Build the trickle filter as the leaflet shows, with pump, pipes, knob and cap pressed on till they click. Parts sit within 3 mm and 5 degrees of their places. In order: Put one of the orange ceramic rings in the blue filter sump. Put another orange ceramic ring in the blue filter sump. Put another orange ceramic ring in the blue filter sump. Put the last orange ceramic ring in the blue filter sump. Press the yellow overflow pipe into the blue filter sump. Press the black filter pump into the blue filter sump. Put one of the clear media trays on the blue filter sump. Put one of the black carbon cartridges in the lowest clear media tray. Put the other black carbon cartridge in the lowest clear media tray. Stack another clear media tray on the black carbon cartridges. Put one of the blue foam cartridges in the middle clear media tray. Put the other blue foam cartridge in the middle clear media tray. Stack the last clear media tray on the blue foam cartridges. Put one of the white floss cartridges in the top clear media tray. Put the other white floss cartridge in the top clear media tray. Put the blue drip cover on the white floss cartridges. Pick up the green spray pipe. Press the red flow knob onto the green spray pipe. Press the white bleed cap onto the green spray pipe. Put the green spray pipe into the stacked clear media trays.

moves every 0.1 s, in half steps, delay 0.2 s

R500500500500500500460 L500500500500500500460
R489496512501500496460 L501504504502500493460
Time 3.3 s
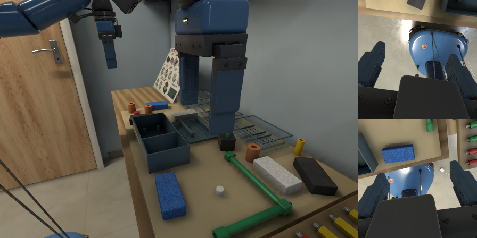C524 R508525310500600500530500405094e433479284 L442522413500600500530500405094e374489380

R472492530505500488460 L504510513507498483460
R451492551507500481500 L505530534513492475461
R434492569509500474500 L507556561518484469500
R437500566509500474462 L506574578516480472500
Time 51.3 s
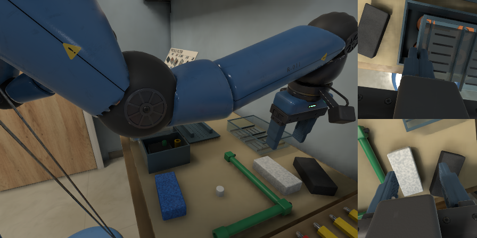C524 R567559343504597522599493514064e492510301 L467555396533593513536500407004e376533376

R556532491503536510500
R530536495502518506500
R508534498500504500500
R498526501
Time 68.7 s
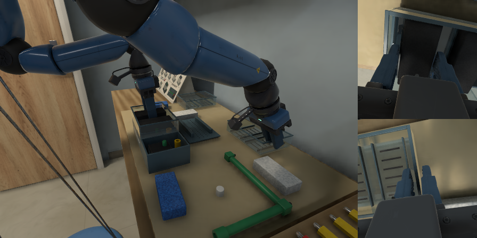C524 R569572363544588517536500407004e483486313 L475561396511599505537500407061e390509379

hold
R500496500
R500484500 L500488500
R496466501 L499476498
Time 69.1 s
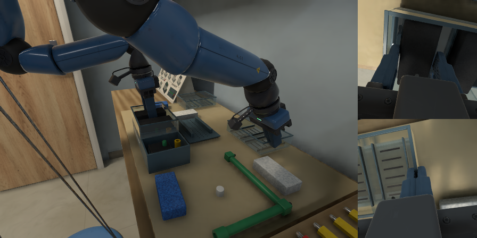C524 R569572363544588517536500407003e483487313 L475561396511599505537500407053e390509379

R484444501 L499466498
R466426500 L499458503500500500511
R442422502 L499452523500502500500
R420430504 L497452551501506497500
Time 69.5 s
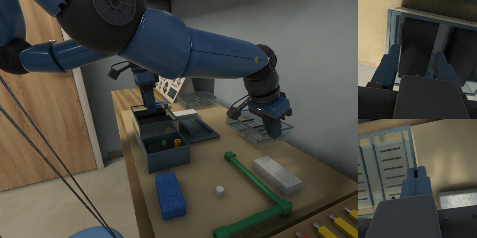C524 R566561363544588517537500407003e475494308 L475554396511599505537500407053e391509379

R403444505 L497470578503506495500
R397452505 L497496595503508495500
R395460506 L496516602503508495500
R392468505 L497524604503508495500
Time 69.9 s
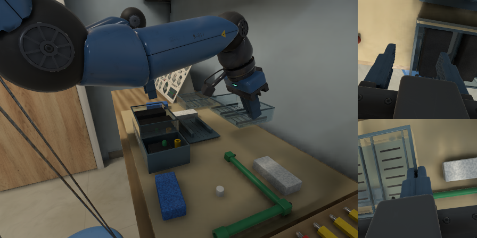C524 R545547364544588517537500407003e459503302 L474548412514599505532500405064e394509380

R390474505 L496532602503508495500
R389476506 L496536600503508495500
R388480504 L495540598503508495500
R386486504 L497544597503508495500
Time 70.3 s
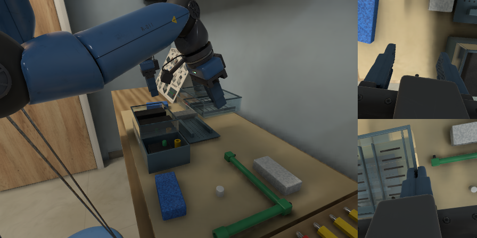C524 R521541365544588517536500407003e446507295 L474554435519598504526499403064e400509384

R387494506 L497548591503508495500
R387500506 L497552583503506495500
R397516505 L498548561503504497500
R411532503 L499538536
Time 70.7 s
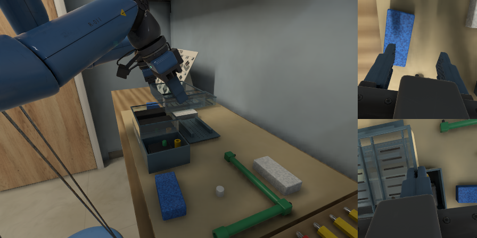C524 R496539366544588517536499407003e437509287 L473565455523597503520499402064e407508393

R444530503 L501522516502502499500
R479520500
hold
hold
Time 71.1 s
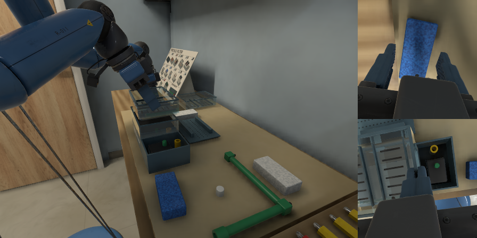C524 R483544367544588517536499407003e434509282 L473570460523597504518500402064e408507396

hold
R499500503502502499500
hold
hold
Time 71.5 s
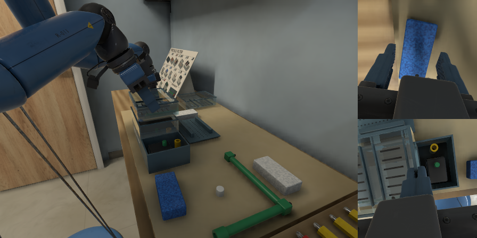C524 R483545367544588517535500407003e434509282 L473570460523597504518500402064e408507396

R500504500 L500514500
R500510500503498501500 L500526500
R499510498 L500524500
R499510498 L500518500
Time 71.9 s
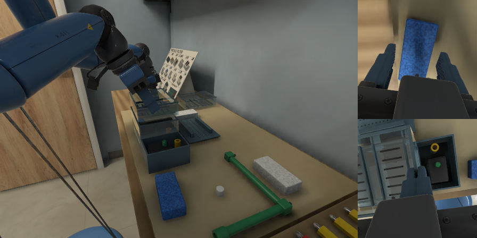C524 R483546367543588518536501407003e434509282 L473574460523597504518500402064e409507396

R500508500
R500508500 L500502500
hold
hold
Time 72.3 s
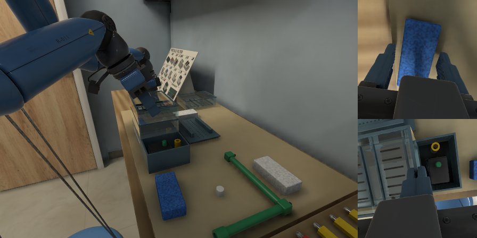C524 R483548367543588518536501407003e434509281 L473576460523597504518500402064e409507397

R500500500500500500514 L500498500499500498460
R500500500500500500509 L500498500499500498460
L499500498500500500460
hold
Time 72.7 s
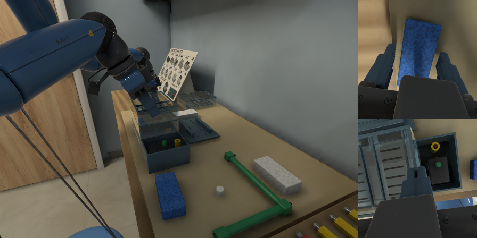C524 R483548367544588517536501407003e434509281 L473576460524597504518500402064e409507397

L500500500500500500460
L500500500500500500460
R500498500 L500498500500500500490
R500490500 L500488500500500500490
R500478500 L500474500500500500490
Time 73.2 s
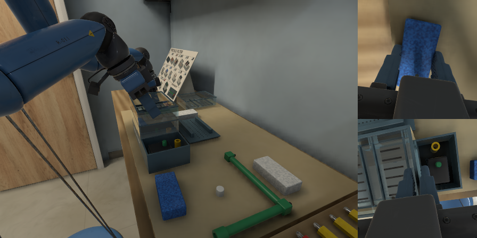C524 R483548367543588518536501407012e434509281 L473576460524597504518500402047e409507397

R500466500 L500448492
R501460497500496500540 L500420481500498500500
R505458482499482503540 L501410464500496500500
R508460466497466505540 L500412448500496500500
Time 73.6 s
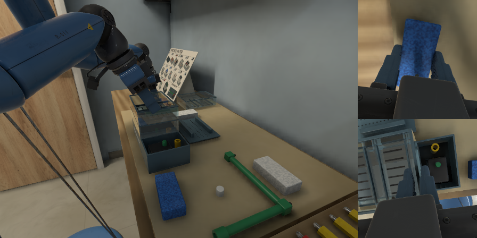C524 R483543367543588518537501407012e434509282 L473567459524597504519500402047e407507394

R510482457495456506540 L502420432500494500500
R512508450494450506540 L503428422498494501500
R513522448494448506540 L504438413498494501500
R513528448493448504500 L502448407498492501500
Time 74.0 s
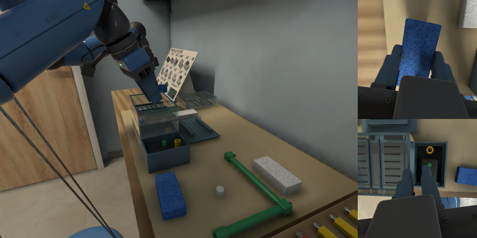C524 R485537359534590526561500421031e431509275 L474548446524597506523501403047e403509387

R511532448493446504500 L503458403498492501500
R510538446491446505500 L502464401498492501500
R512542444490448503500 L503472396498490501500
R512546444492448500500 L504482394498490501500
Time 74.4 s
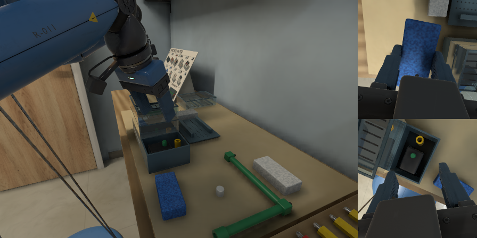C524 R488544347517593532588501452063e425509271 L474537425523597507528501404047e397509381

R512550446492448500500 L504496398498492501500
R514554445489448499500 L502508407498494501500
R514560445489448499500 L500522435498496501500
R513564448491450499500 L501528464500496500500
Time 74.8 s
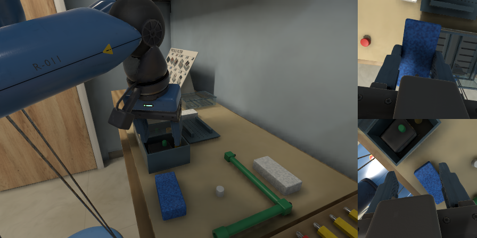C524 R491556333502596530600500495063e423509273 L475534401522597509535501406047e390509379

R509560462493464498500 L502520485
R505548477495478497500
R503526489
hold
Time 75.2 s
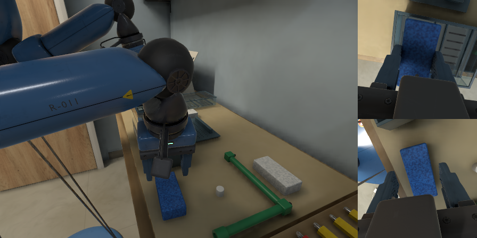C524 R493568325495597525598500522063e425509275 L475538396522597509537501407047e388509379

R498500501
hold
R500500500
hold
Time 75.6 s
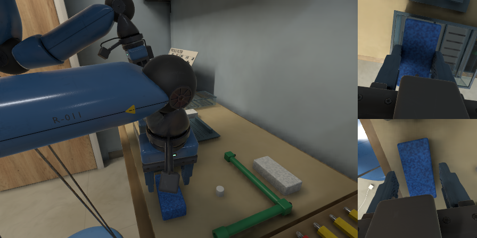C524 R493570324495597524597499524063e425509275 L475538396522597509537501407047e388509379

R502502499 L500510500
R501506497498498501500 L500528500497502499500
R501512497 L500540500
R500518500 L498542501
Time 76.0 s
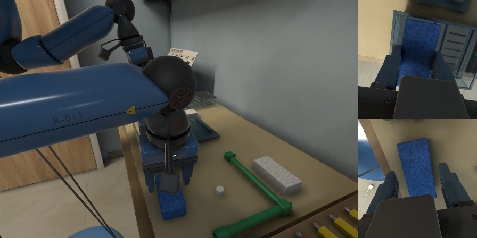C524 R493571324494597523597500525063e425509275 L475541396522597508536500407047e387509378

R500520500 L501536502
R500516500 L501524502
R499510498 L500514500
hold
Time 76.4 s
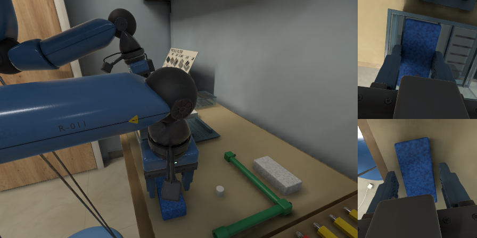C524 R493575324494597523597500525063e426509275 L475549396523597508536499407047e385509378

R500500500
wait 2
R500500500500500500460 L498500501500500500514
R500500500500500500460 L498500501500500500507
R500500500500500500460
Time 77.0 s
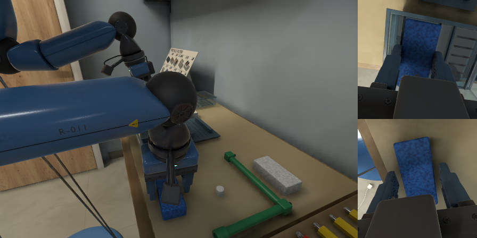C524 R493576324494597523597500525063e426509275 L475550396523597508536499407047e384509378

hold
R500500500500500500460 L500500500
R500500500500500500460
R500500500500500500490
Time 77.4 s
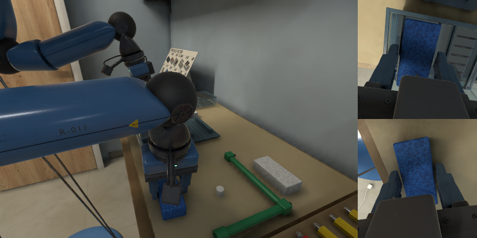C524 R493576324494597523597500525047e426509275 L475550396523597508536499407054e384509378

R500500500500500500490
R500494500500500500490 L500494500
R500484500 L500482500
R499458503 L500468500
R496424508501504502500 L500458500
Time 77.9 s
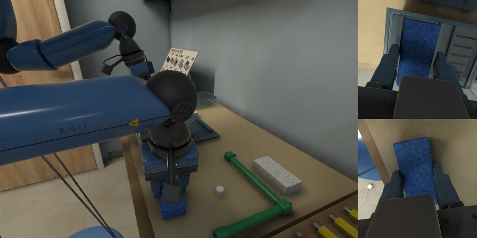C524 R493573324494597523597500525047e425509275 L475547396523597508536499407054e385509378

R495400518501514502500 L506454513500490500466
R493392532500524500500 L516454537500476500500
R492398547500534500500 L524466557501462502500
R490410562501546502500 L529490571501454502500
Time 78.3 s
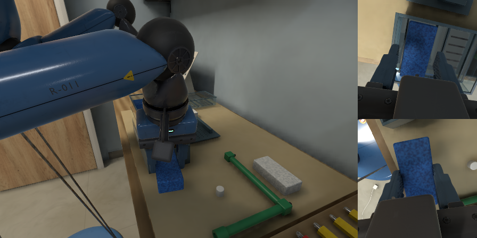C524 R492554328497597524599499515047e426509275 L476539400522597510544499410054e390509379

R486428569501552502500 L530508576500450500500
R484446570501552502500 L530516576500450500500
R484460570502552499500 L530520574502450499500
R486470569502554499500 L530522574502450499500
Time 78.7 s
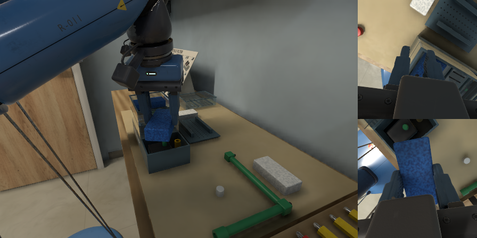C524 R490538342505597523597500477047e432509278 L483539416516597517574499433020e402509382

R486478567503554501500 L529526573500450500500
R486486567501552502500 L530530574500450500500
R486494567500552500500 L530532574502450499500
R486498567500554500500 L530534574502450499500
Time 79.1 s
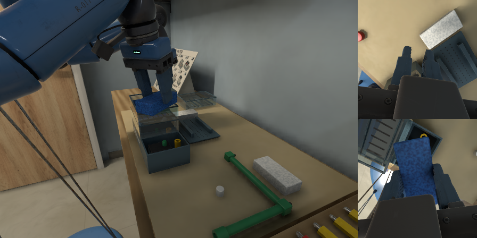C524 R486533357515597519580500440047e438509286 L490545433508597522594500466020e414507388

R485504566502552499500 L529538573502450499500
R484514564502550499500 L527540573502448499500
R486522555500544500500 L529542571500450500500
R491526537501530502500 L528546569500452500500
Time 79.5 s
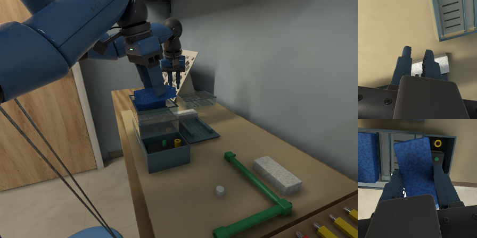C524 R483534372522597511550499413047e441507297 L496554449498597524600500505020e427501397

R496522520503516501500 L524548557502460499500
R498512507 L518542536501472497500
L510528518501486497500
R497498497500500500500
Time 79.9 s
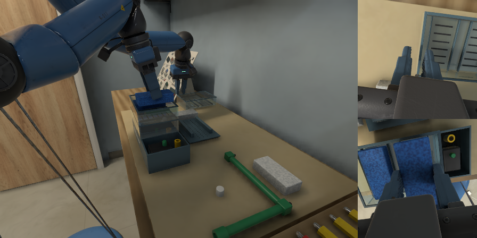C524 R482539378523597508536500407047e442506302 L502564462491597522594501535020e440492407

L500500500500500500500
hold
hold
R501518502 L500522500499500498500
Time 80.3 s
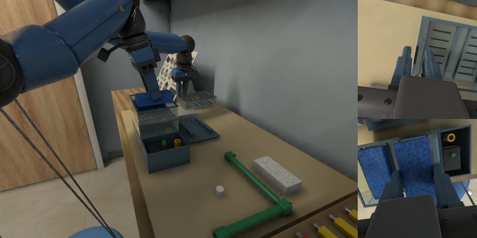C524 R482539377523597508536500407047e442506301 L502565463491597522593500537020e441491409

R500536500 L497540499
R499542498 L497538499
R498540501 L500528500502500499500
R498530501 L500514500
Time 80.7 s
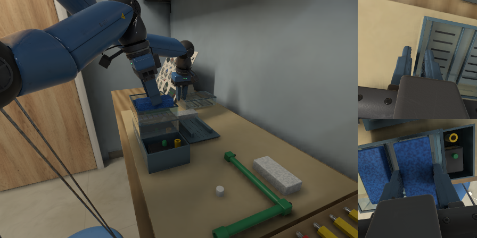C524 R482545378523597508536499407047e441507300 L502572463491597522593500537020e442490410

R500518500
R500508500
R500502500 L499500498
hold
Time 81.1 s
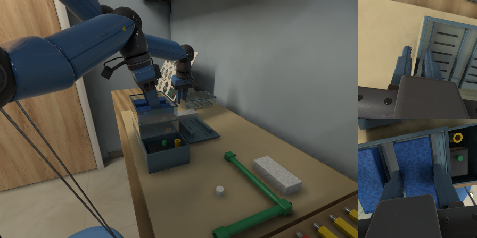C524 R482550378522597508536500407047e441507299 L502574463491597523593500537020e443489410

hold
R500500500500500500514 L500500500500500500480
R500500500500500500507
hold
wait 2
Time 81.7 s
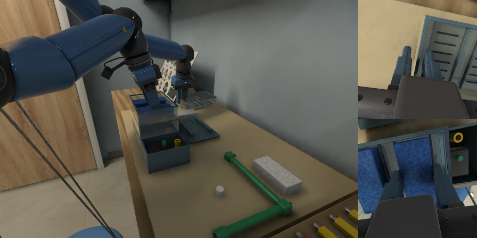C524 R482550378522597508536500407061e441507299 L502574463491597523593500537004e443489410

hold
R499498498 L500494500
R499488498 L500474500
R500476500 L499448498
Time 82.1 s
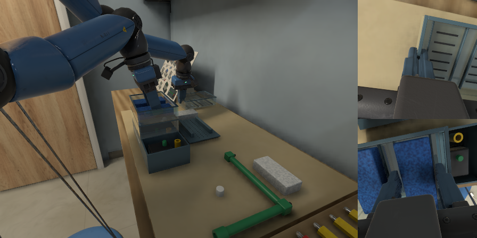C524 R482550378522597508536500407054e441507299 L502573463491597523593500537004e443489410

R500464500 L495426491500506500500
R503456497500498500510 L490412482500514500500
R527452487500484500500 L481410466500524500500
R553456475500468500500 L474414450500534500500
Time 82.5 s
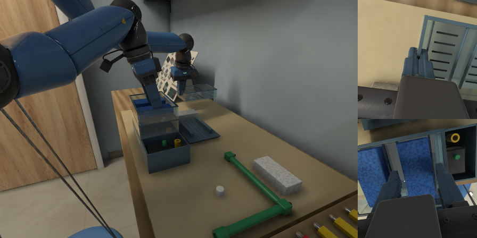C524 R482543378522597509537500407054e441506300 L501558461493597523595500532004e437495406

R573474464500458500500 L467426437501542502500
R584496459500452500500 L463438430501548502500
R587512458500450500500 L463450428500548500500
R587518458499448498500 L463460428500548500500
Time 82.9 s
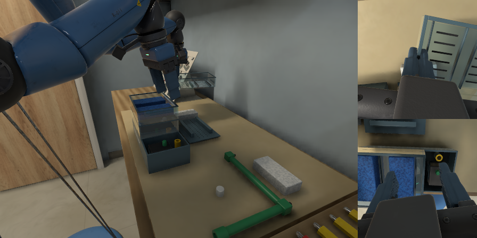C524 R497537371518597515563501422064e446506298 L494542448500597524600499501004e425502396

R585522458499448498500 L463466430501548502500
R585528458499448498500 L463472430499548503500
R585530458499448498500 L463476428498550501500
R585534458499450498500 L462480426500550500500
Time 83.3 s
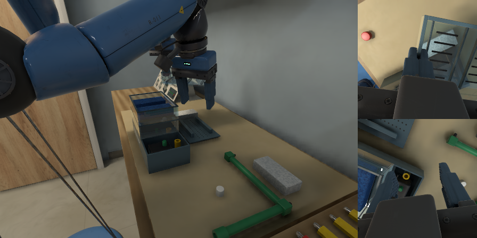C524 R517542361511597521588500453064e453505297 L485533432509597523594500465004e413507388

R587538458499450498500 L463484428500548500500
R585542456499448498500 L464488427500548500500
R585546456499448498500 L464494425500548500500
R583550457500450500500 L463498428498548501500
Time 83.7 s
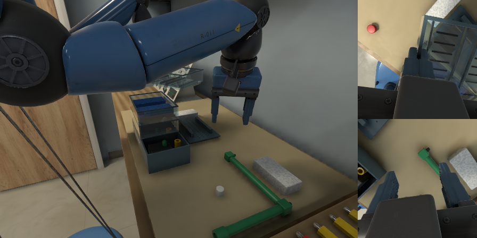C524 R536551351502597524600500491064e466501298 L477530416516597518574500433004e400509382

R574554462500456500500 L464504434498544501500
R564558469499462498500 L471510440500540500500
R547554477499472498500 L476518451500532500500
R529546485499482498500 L483524466498522501500
